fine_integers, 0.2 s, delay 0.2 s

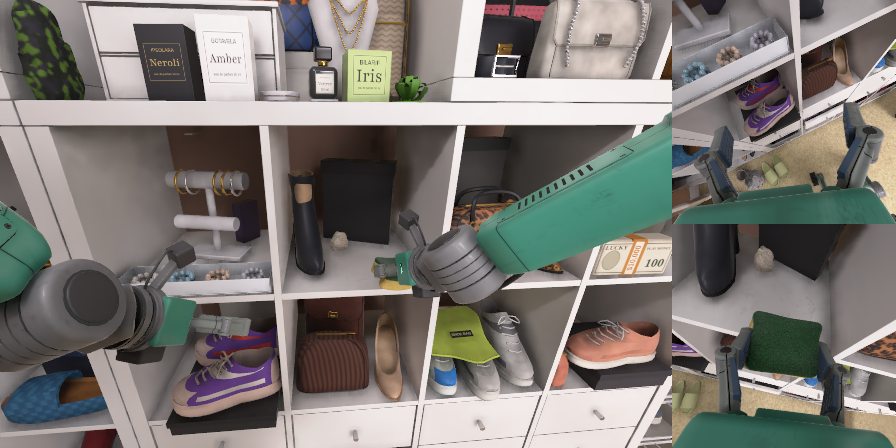R 632 -104 303, 84 17 -52, 20 -98 0, 71. L 485 215 290, 75 -13 -65, -17 -98 0, 116. Base. Head 2 20. Camera 137 3 581, 94 3 -35, 3 -100 0
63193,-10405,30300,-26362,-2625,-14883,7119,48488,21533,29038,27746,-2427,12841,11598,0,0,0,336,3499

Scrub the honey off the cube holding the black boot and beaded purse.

56987,-11226,31284,-26129,-2582,-15361,7002,48495,21534,29034,27751,-2427,12853,11600,-10,15,2,310,3500
